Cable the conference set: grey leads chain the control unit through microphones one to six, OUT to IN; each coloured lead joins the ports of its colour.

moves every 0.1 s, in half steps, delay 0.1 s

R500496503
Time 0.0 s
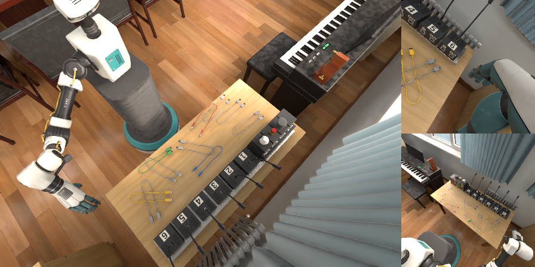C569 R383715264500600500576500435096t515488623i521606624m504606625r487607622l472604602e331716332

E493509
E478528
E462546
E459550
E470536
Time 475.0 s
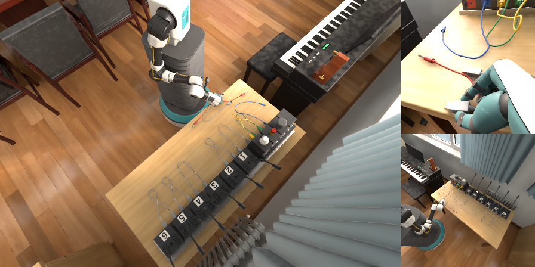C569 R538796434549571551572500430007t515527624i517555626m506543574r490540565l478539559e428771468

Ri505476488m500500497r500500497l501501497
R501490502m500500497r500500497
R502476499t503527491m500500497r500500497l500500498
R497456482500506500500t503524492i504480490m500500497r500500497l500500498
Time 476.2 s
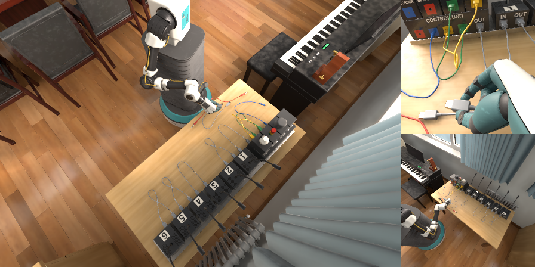C569 R531779402564571530542501409007t515528624i517556626m506545563r490542556l478542551e416758440

R474470386499540498500t503525491i504476489
R474470386500540500500t503526490i505475488r500501500
R475468388498540501500t503526491
R475468388498540501500
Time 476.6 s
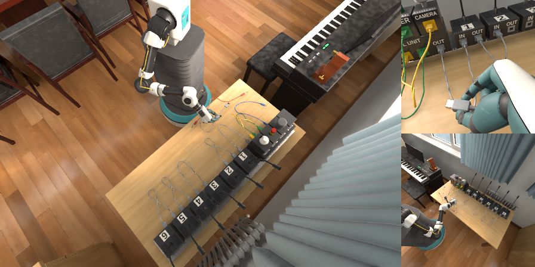C569 R526774379569571513518501402006t515529624i516556626m506545563r490543556l478542551e414749427

R475468388498540501500t503523492i504477490
R474468386500540500500t503521493i504479491
R475470391500540500500t502518494i503482492
R477472401500536500500t502521493i503479491
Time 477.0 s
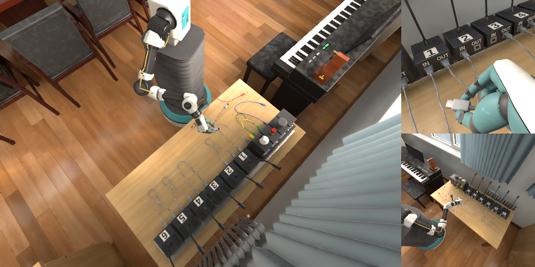C569 R521769356570571495492501400007t515529624i516556626m506545563r490543556l478542551e419745420

R483476419498530501500t502524492i504477490
R489484449498520501500t503526491i504475488
R494492477t504523492i501477489
Rt504516495i501484493
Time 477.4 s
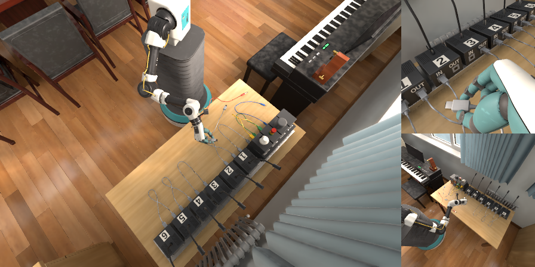C569 R518765342568571483475500403006t514529624i516556626m506545563r490543556l478542551e424745418

R500496503t503512497i501489496
hold
Ri502488496
hold
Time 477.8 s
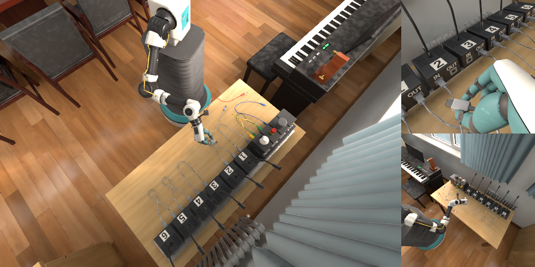C569 R518765341568571482474500403007t516528624i516556626m506545563r490543556l478542551e425745418

hold
hold
hold
B505498495
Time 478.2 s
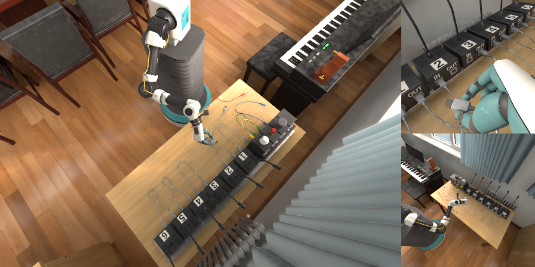C569 R518765341568571482474500403007t516528624i516556626m506545563r490543556l478542551e425745418

B515494485
B527489472
B536486464
B540484460
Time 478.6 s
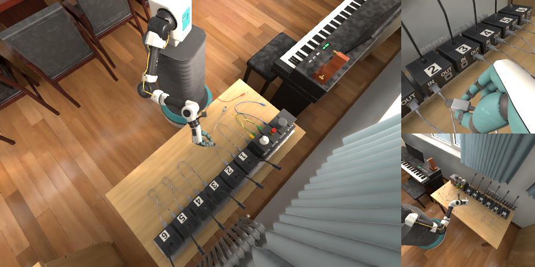C569 R513765333567571478469500405007t516528624i516556626m506545563r490543556l478542551e425746413

Rt500512497 B539485462
B531488469
B520492479
hold
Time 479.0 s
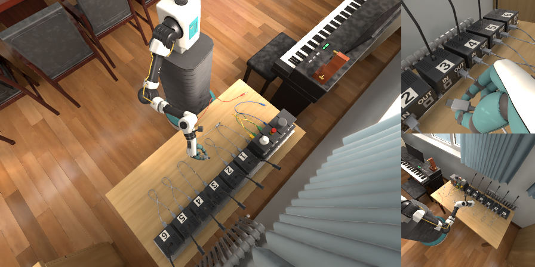C569 R506766316564571472460500408007t516528624i516556626m506545563r490543556l478542551e424745406

hold
hold
hold
hold
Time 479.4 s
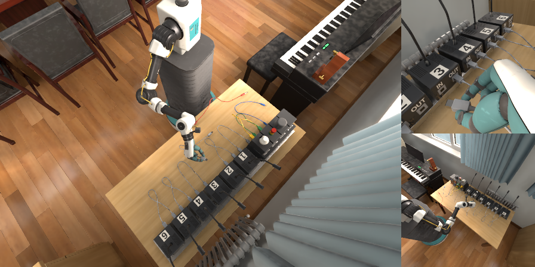C569 R503765316564571471459500409007t516528624i516556626m506545563r490543556l478542551e424745406

hold
hold
hold
hold
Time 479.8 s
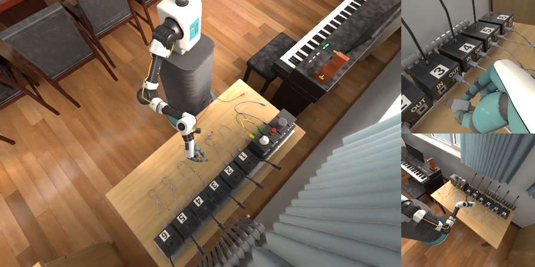C569 R504766315564571471459500409007t516528624i516556626m506545563r490543556l478542551e424745406

R500502500500504500500
R500512494500510500500
R502528484499520501500
R505540479499528501500
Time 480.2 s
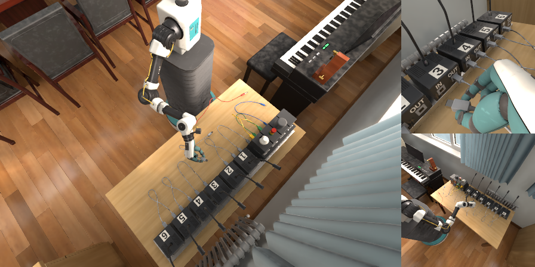C569 R504767314563571469456500410007t516528624i516556626m506545563r490543556l478542551e428749408

R507550476499534501500
R509554472499536501500t500515496i503485494
R512556466499536501500t499513497i502487495
R517558461500534503500
